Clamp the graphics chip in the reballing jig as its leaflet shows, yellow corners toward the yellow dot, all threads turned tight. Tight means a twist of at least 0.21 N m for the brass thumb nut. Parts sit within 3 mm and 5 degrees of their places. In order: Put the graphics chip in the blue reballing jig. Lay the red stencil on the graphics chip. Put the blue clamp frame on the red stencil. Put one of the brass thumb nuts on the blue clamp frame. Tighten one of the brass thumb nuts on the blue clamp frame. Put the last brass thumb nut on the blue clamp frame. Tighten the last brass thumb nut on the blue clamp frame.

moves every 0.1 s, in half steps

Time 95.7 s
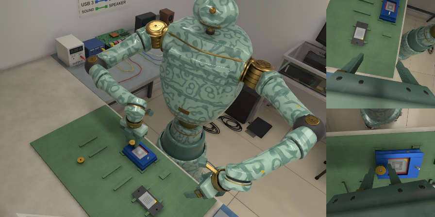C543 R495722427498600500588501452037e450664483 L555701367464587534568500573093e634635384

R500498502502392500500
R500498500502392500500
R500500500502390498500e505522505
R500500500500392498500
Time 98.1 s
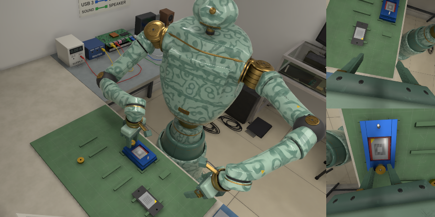C543 R495722427499600501444500417037e460686488 L555701367464587534568500573093e635635384

hold
R500498500500504500463
R502498500500516500500e502502500
R500500500500536502500
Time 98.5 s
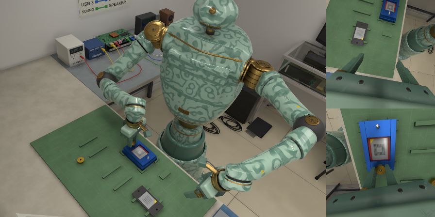C543 R495722427499600501440500420025e460686487 L555701367464587534568500573093e635635384

R500500500500568502500
R500500500500596502500
R500500500498608502500e488482498
R500500500498610502500
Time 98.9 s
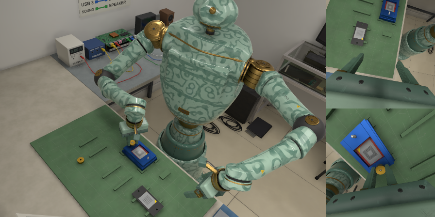C543 R495722427499600501404499472025e458682487 L555701367464587534568500573093e634635384

R500500500500610502500
R500500500500612502500e489484496
R500500500500612502500
R500500500500610502500
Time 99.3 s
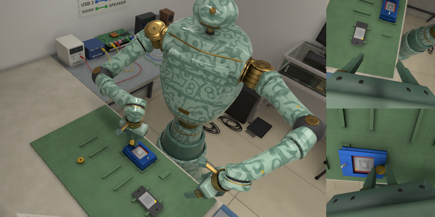C543 R495722427499600501415499553025e455678486 L555701367464587534568500573093e634635384

R500500500500610502500
R500500500500612502500e492486497
R500500500500612502500
R500500502500610502500
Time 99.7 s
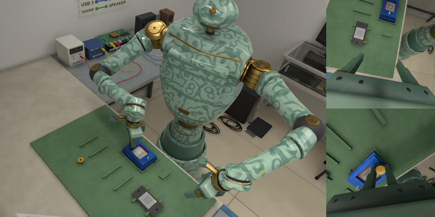C543 R495722427499600500483499598025e453674485 L555701367464587534568500573093e635635384

R500500502500610502500
R500500502500610502500e494486497
R500500500500612502500
R500500500500612502500
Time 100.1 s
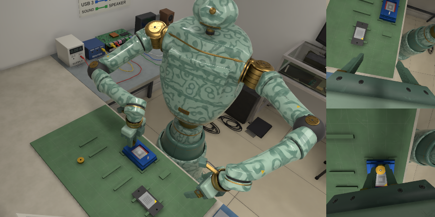C543 R495722427499600500562500579025e452670484 L555701367464587534568500573093e635635384

R500500502500610502500
R500500502500610502500e496488497
R500500502500610502500
R500500502500612502500
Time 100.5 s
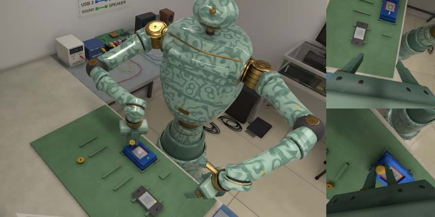C543 R495722427499600501600501507025e450667483 L555701367464587534568500573093e635635384

R500500502499610504500
R500500502499602504500e499488496
R500500502500566502500
hold
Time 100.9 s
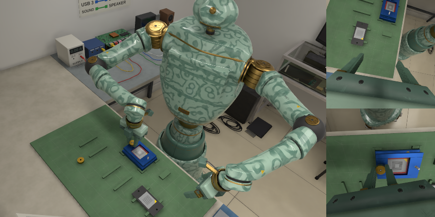C543 R495722427499600500581501442025e450664483 L555701367464587534568500573093e634635384

hold
hold
R500500502500528502500
R500500502500554502500
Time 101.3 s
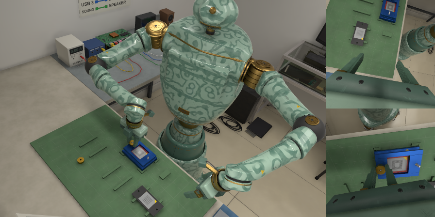C543 R495722427498600500575501434025e450664483 L555701367464587534568500573093e634635384

R500500502500540502500
hold
hold
hold
